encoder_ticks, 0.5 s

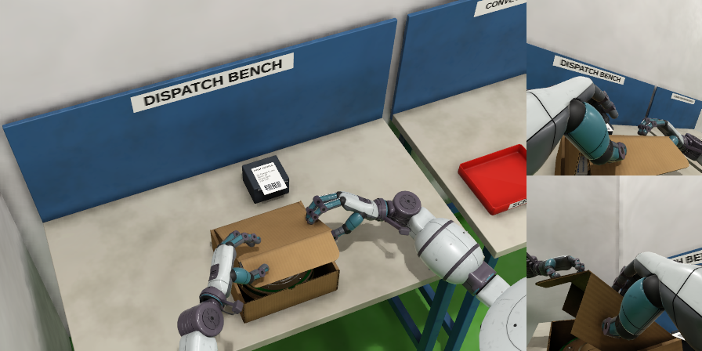R joints 40 21 -21 80 120 -53 -54, 744 -15 1045, 3 91 -41, 52 34 78, 51, tips 21 22 154, 30 93 154, 6 94 154. L joints 33 56 -24 108 108 -25 2, 685 204 1134, 17 -86 -48, -90 7 -44, 51, tips 21 -22 153, 30 -93 155, 6 -94 154. Torso joints 550. Base. Camera -230 619 2610, 59 -28 -76, -45 -89 -2
2506,2281,1804,2957,3415,1443,1432,51,21,22,154,30,93,154,6,94,154,2422,2680,1770,3273,3280,1761,2072,51,21,-22,153,30,-93,155,6,-94,154,550,0,0,2048

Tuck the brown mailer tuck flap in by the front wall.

2506,2280,1805,2955,3415,1443,1430,47,21,25,153,29,90,155,6,94,155,2371,2580,1829,3222,3319,1731,1897,51,21,-22,153,30,-94,155,6,-94,154,550,0,0,2048
